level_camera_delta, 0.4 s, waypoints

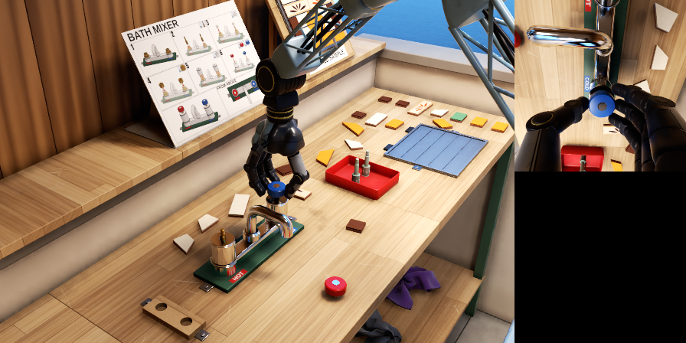R 39 689 1151, -2 100 1, -80 -2 60, 42, tips 0 -31 176, 30 27 177, 0 34 178, -30 27 177. Camera 820, -1 49 87, 100 2 0

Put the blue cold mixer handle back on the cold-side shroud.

R500500499500500500502t500499500i500501500m500501500r500501500
